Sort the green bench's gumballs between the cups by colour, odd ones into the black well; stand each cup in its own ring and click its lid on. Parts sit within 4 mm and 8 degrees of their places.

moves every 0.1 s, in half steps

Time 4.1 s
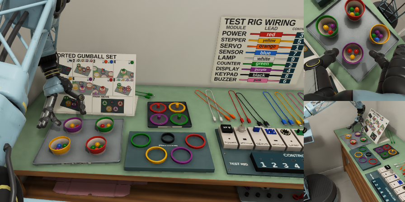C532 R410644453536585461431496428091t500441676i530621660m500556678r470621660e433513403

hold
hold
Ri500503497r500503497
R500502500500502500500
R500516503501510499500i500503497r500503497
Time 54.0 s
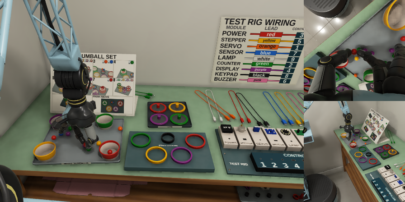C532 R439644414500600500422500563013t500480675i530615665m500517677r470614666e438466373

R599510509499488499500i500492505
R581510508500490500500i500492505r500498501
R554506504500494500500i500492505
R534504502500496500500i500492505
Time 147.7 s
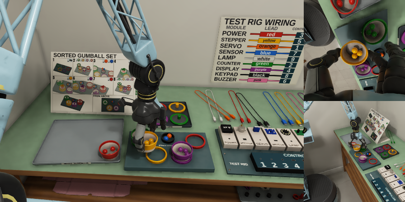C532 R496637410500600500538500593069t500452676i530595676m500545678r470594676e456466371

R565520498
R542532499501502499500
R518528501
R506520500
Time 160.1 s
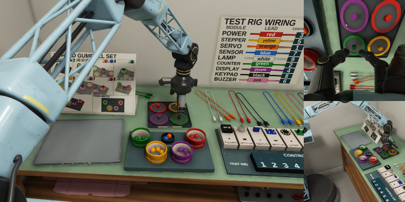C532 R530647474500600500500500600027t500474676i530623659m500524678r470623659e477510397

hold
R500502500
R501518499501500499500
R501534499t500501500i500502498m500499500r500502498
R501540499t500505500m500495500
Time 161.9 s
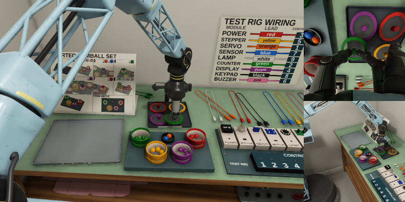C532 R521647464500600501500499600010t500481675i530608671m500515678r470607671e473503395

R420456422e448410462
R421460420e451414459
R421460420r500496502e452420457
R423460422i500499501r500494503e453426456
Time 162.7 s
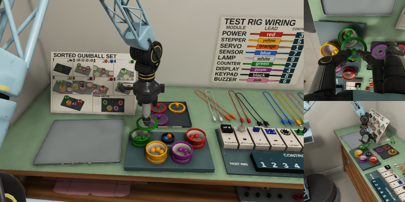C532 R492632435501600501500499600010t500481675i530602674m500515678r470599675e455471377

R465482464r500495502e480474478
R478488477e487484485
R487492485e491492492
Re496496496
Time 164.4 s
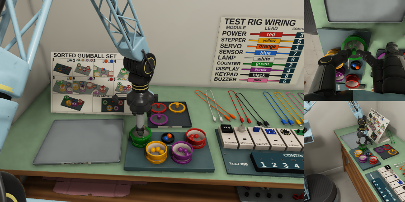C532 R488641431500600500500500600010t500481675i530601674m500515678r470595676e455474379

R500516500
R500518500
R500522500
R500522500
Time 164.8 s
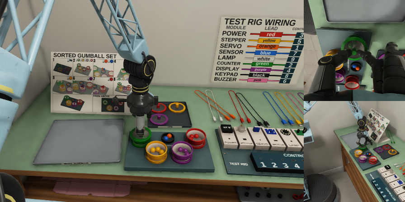C532 R488642430500600500500500600010t500482675i530601674m500515677r470595676e455475380

hold
hold
R500510500t500505498i500504498m500491497
R500502500t500500501i500501500m500499500
R500500500t500499500m500501500
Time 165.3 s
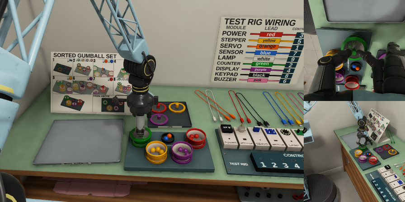C532 R488642431500600500500500600011t500481675i530603674m500515677r470595676e455475380

hold
Rt500499500
Rt500499500i500503498m500501500r500502499
Rt500494500i500507496m500507500r500507497
R500498500t500492500i500513492m500508500r500518490
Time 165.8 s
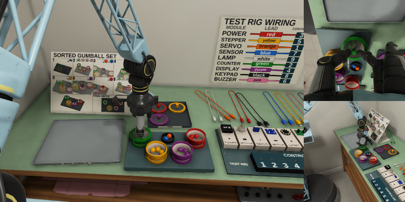C532 R488642431500600500500500600016t500479675i530601675m500518677r470597675e455474379

R500484503t500492501i500517488r500519488
R503468514t500495501i500512492m500502501r500516489
R514466549t500500501i500514489r500513491
R525478587e489528526
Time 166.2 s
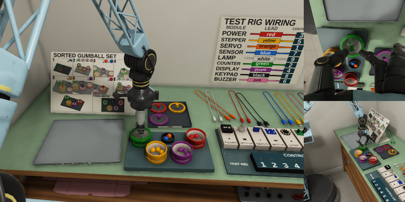C532 R489637435500600500500500600029t500472676i530616665m500524678r470618662e454473378

R531496609t500502500r500506495
R530510614i500504496
R533514611501502499500
R534516612i500502498
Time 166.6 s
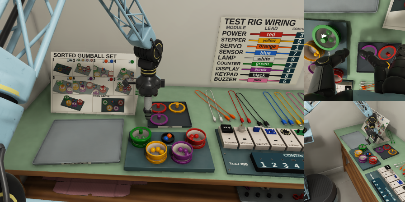C532 R495638457500600499500501600027t500473676i530623658m500524678r470624657e455486388

R533516614
R531516612
R530516611
R528516607
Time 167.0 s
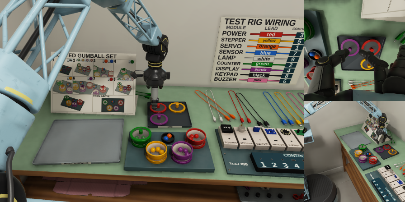C532 R502641481500600499500501600027t500473676i530625657m500524678r470624657e459504398

R525520593
R522524573
R513524545
R506520522e503534511
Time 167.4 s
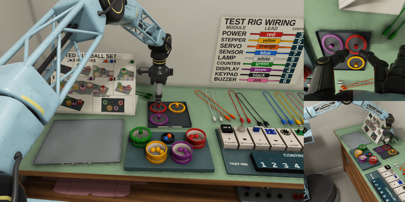C532 R506645496500600499500501600027t500473676i530625657m500524678r470624657e464521404

R502512507
hold
hold
R501500499
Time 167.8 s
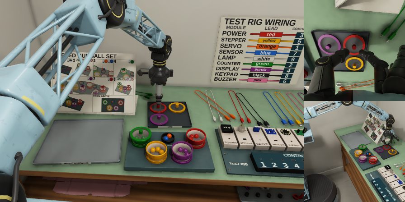C532 R506647497500600500500500600027t500473676i530625657m500524678r470624657e464523405

R501504499
R501518499
R499532499t500502500m500498500
R499538499t500505500m500494500
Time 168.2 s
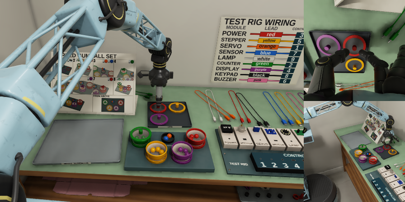C532 R506649497500600500500500600027t500473676i530625657m500524678r470624657e464525405

R500532500t500505500
R501522499t500505500m500494500
R500514500t500505500m500494500
Rt500505500m500494500
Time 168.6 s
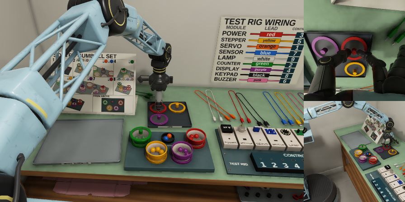C532 R506655497500600500500500600015t500479676i530625657m500517678r470624657e465528406

Rt500501500m500498499
Rt500504498i500498502m500492496r500498502
Rt500509496i500493506m500486493r500493506
R500498497t500512495i500493506m500482492r500493506
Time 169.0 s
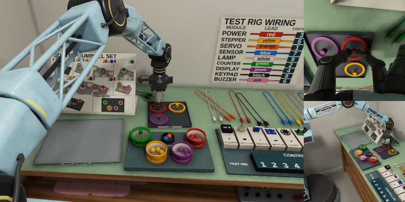C532 R506656497500600500500500600011t500480676i530622659m500515678r470622659e465528406

R504484490i500492506m500483493r500492506
R512470478i500492506r500492506
R528460450i500492506r500492506
R544460421i500492505r500492505
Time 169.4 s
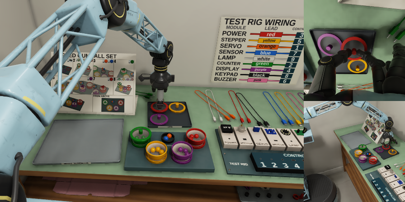C532 R509651492500600500500500600010t500481675i530613667m500515678r470612667e465520404

R555460404499500501500i500492505r500492505
R555464401i500492505r500492505
R557468399i500492505r500492505e524428460
R557466399i500493504r500493504e523432458
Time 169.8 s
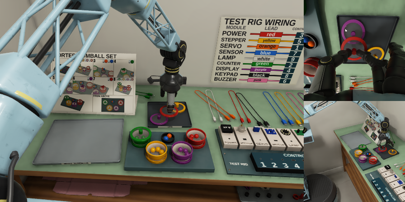C532 R520643472500600501500499600010t500481675i530603673m500514678r470603673e470503395

R557466399e527436457
R557466402e531438455
R555468401e531444455
R555468404i500498501r500498500e530448454
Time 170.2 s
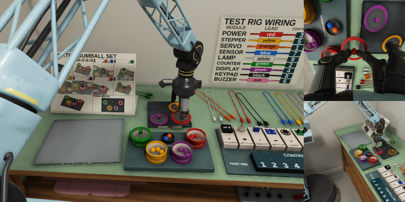C532 R532637451500600501500499600010t500481675i530599675m500514678r470599675e477489386

R550470412e526456458
R545474424r500498501e522464463
R534480438
R526484453
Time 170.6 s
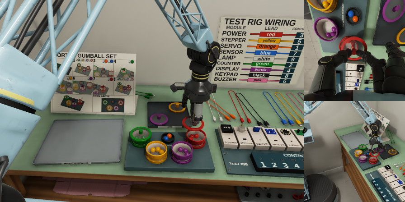C532 R540632436500600501500499600010t500481675i530597676m500514678r470596676e482481377

R519488468
R511494480
hold
R501498499
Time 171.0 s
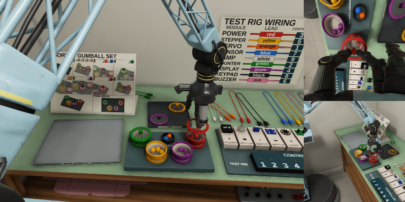C532 R543630430500600500500500600010t500481675i530597676m500514678r470596676e483479375

hold
hold
hold
R499520501
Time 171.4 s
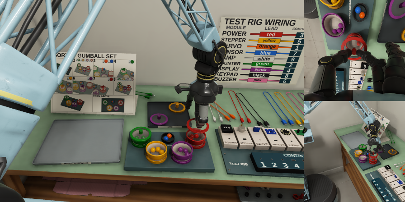C532 R543630430500600500500500600010t500481675i530597676m500514678r470596676e483479375

R500540503
R502550504
R501544501
R500532500
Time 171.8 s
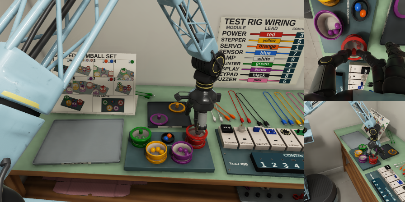C532 R543639431500600500500500600010t500481675i530597676m500514678r470596676e486484378

R500524500
R500518500
R500516500
R500516500
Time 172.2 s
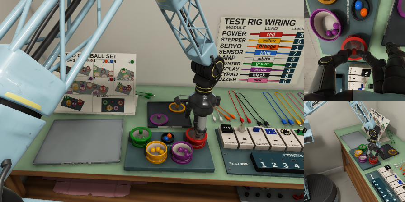C532 R544642431500600500500500600010t500481675i530597676m500515677r470596676e487487379

R499522501
R499522501
hold
hold
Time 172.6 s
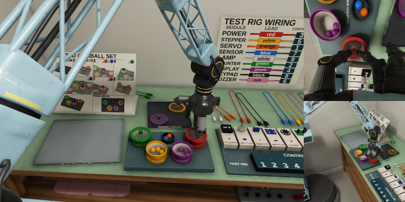C532 R544642431500600499500501600010t500481675i530597676m500514677r470596676e487487380

hold
R499510501t500508498m500488496r500499500
R499502501t500502499m500496499r500499500
R500500500t500499500m500501500r500501500
Rr500501500
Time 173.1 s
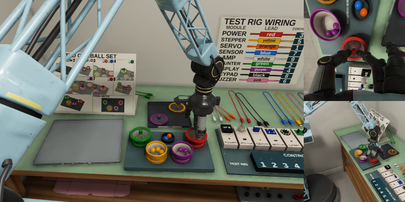C532 R544642431500600499500501600011t500480675i530597676m500515678r470595676e487487379

Rt500499500m500501500
Rm500501500
Rt500496500m500503500
R499498501t500493500i500510494m500508500r500510494
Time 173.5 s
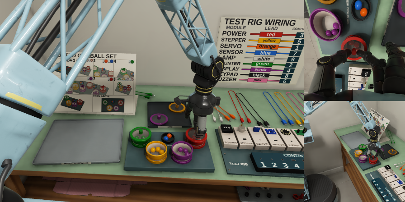C532 R544642431500600500500500600016t500478675i530597676m500518678r470596676e487487379

R492488509t500492500i500516490r500516491
R481478520t500494501i500520487r500517490
R459484546500496500500t500499501i500516489r500516489
R438498571500494500500t500502501i500512491r500512491
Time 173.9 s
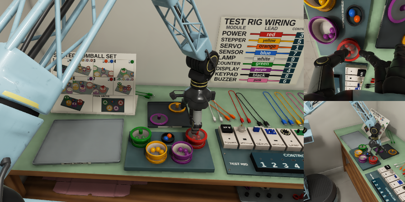C532 R540639435500600500499500600029t500471676i530617663m500524678r470614666e484486380

R425512588500492500500i500507494r500510492e449528542
R423518590500492500500
R422520589500492500500i500502498
R425520586500492500500
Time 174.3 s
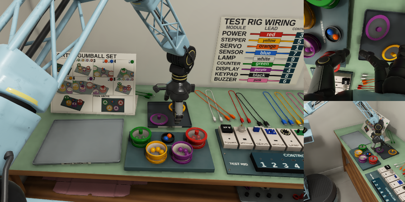C532 R522643456500600499493501600027t500474676i530624657m500524678r470624658e474492389

R429518581500492500500r500501499
R437518573501494499500
R449514559503496500500
R460510545503496500500
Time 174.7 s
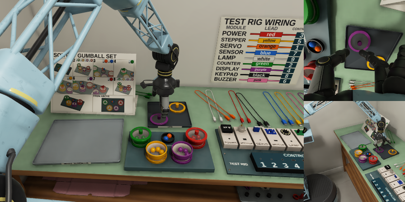C532 R510646470500600500489500599027t500474676i530624657m500524678r470623658e466500395

R473506532r500502498
R482504519500498500500
R493502507
hold
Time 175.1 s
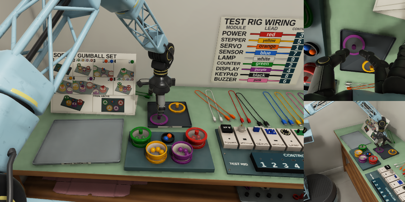C532 R507647473500600499488501599027t500474676i530624657m500524678r470623659e464503397

R500500500
hold
R500502500
R501516499
R500532497t500502500m500499501r500502498
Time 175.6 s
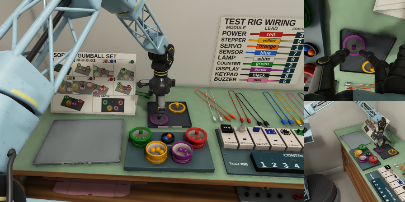C532 R507649473500600500488500599027t500474676i530624657m500524678r470623659e465503397

R500540497t500506500m500496501
R501534499m500495500
R501522499503500500500t500506500m500494500
R500512500t500506500m500494500
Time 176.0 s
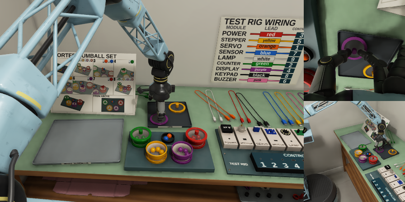C532 R507655473500600500488500599017t500479676i530624657m500520678r470622659e466507399

Rt500506500m500494500
Rt500501499m500498499
Rt500504498i500498501m500492497r500501499
Rt500508496i500493506m500486494r500498502
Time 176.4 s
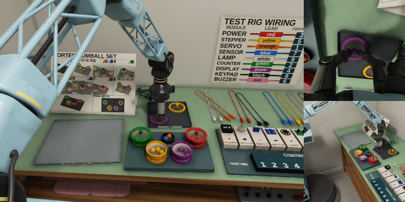C532 R507655473500600501488499599012t500482676i530623658m500517678r470621660e466507399

R500498497t500512495i500492506m500482492r500494505
R504484490i500492506r500492506
R508470477i500492506r500492506
R518458446i500492505m500483493r500494504e501446473
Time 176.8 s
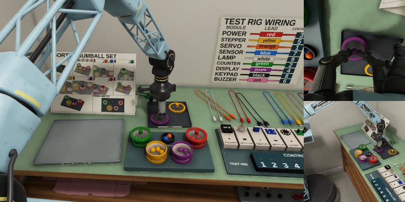C532 R507653471500600501488499599010t500483675i530614665m500516678r470611668e466504397

R527456416i500492505r500498501
R534456397i500492505
R537458394497500500500i500492504r500503498
R535460393i500492504
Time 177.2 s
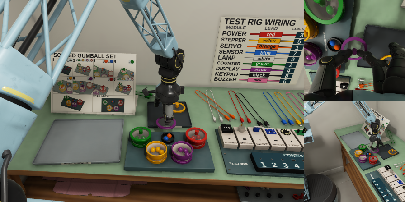C532 R515643449500600501488499599010t500483675i530603672m500516678r470604673e469489388

R535462393i500493504r500504497
R537462391
R537462394i500496503
R533464401497498500500
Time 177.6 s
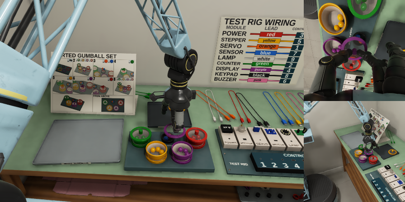C532 R521636430500600501488499599010t500483675i530598675m500516678r470602674e475476376

R530468410e513456452
R525474424e507466460
R518480440e506474470
R513486460
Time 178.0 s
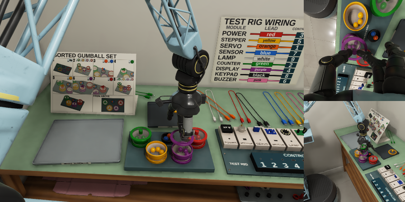C532 R527630413500600500487500599010t500483675i530596676m500516678r470602674e477468366

R508490477
R504496490
hold
hold
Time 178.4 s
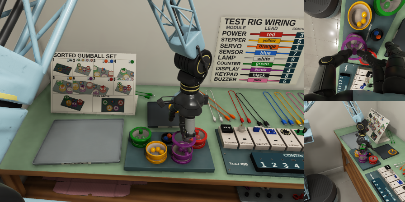C532 R527629411500600500487500599010t500483675i530596676m500516678r470602674e478466365

hold
hold
R500522500
R499542501
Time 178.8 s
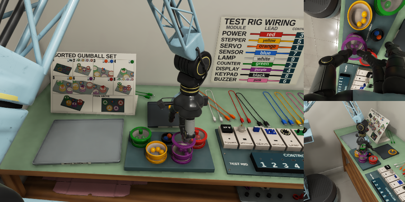C532 R527630411500600500487500599010t500483675i530596676m500516678r470602674e478467365

R497552500
R500544500
R499532499
R500522500
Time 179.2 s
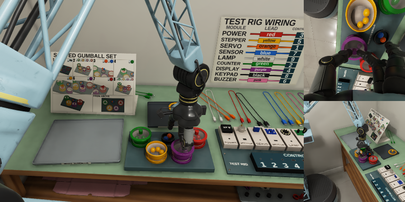C532 R527640411500600499487501599010t500483675i530596676m500516678r470602674e482473370

R500518500
R500516500
R500518500
R500522500
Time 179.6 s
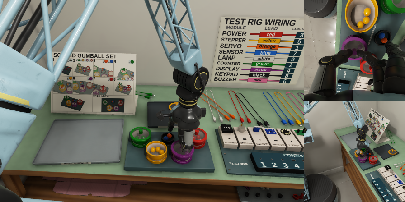C532 R527642411500600500487500599010t500483675i530596676m500516677r470602674e483474371

R500522500
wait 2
R500510500t500505498i500499500m500491497r500503498
R500502500t500500501i500499500m500499500r500501500
R500500500t500499500i500501500m500501500
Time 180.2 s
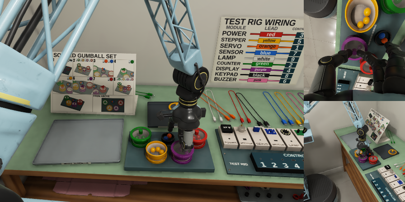C532 R527642411500600499487501599011t500482675i530595676m500516677r470601675e483474371

Ri500501500r500501499
Rt500499500m500501500
Rt500499500i500501499m500501500
Rt500494500i500506497m500505500r500506497
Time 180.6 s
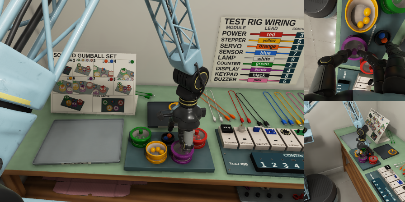C532 R527642411500600500487500599015t500481675i530596676m500519677r470602674e483474370

R499498501t500492500i500516491m500506500r500514491
R499482504t500491501i500517490r500517488
R500466514t500495501i500516489r500514490
R503464549t500499501i500513490r500510492
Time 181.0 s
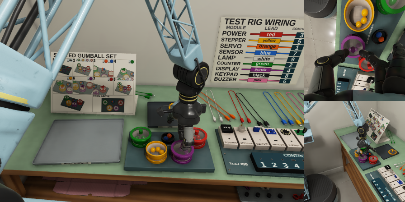C532 R527639412500600500487500599028t500473676i530613666m500524678r470617663e482472369

R504476589i500510492r500506495
R503496613t500501500i500507494r500504496e476542549
R503506619r500502498e480554556
R502512617r500502498e487560554
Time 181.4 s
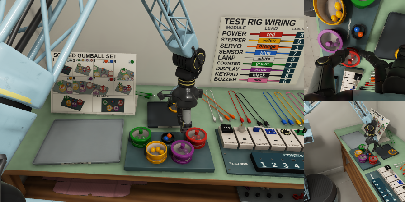C532 R528637436500600499487501599028t500473676i530624657m500524678r470621660e477479378

R505512617r500505496e493562551
R503514619e494566550
R503512619r500502498e496570548
R503512619
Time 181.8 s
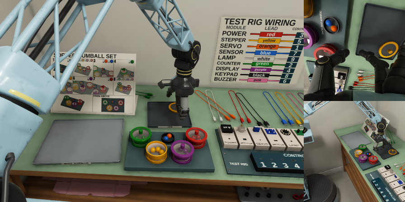C532 R529639460500600499487501599027t500473676i530624657m500524678r470625657e476494389

R505512617
R503512616
R505514614
R503514605
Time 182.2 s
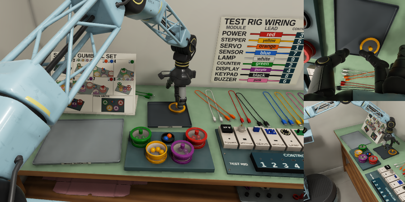C532 R530642484500600498487502599027t500473676i530624657m500524678r470625657e477513398

R505514590
R505516571
R504520554
R502520532
